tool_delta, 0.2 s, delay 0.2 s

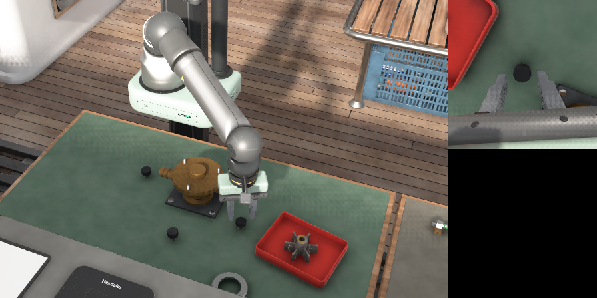R 53 1029 928, 0 100 0, -99 0 -12, 40. Camera 1081, 1 66 75, 100 -1 0

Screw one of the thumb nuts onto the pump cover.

R500500521500500500500
